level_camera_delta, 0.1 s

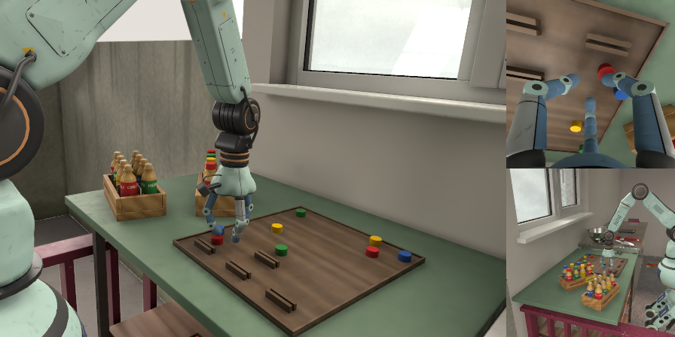R -28 344 758, 0 100 0, -38 0 93, 39, tips 0 -27 146, 24 13 146, -24 14 146. Base. Camera 382, 1 26 97, 100 -6 0

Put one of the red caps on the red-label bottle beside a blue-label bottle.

R495492501500503500501t500499500i500500500m500500500 B500500500
